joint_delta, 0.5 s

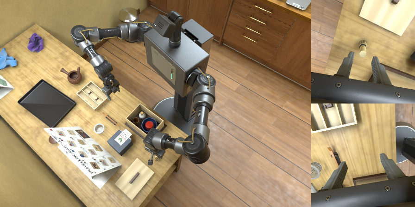R joints 104 27 -112 126 -70 1 85, 422 -185 142, 0 0 -100, -98 -20 0, 74. L joints 108 42 -126 118 -63 1 4, 456 310 113, 0 0 -100, 37 -93 0, 40. Torso joints 746. Base. Camera 630 631 1453, -26 -39 -88, -78 62 -5

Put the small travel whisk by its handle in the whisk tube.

R500501500501500499500500 L431503525474500456479500
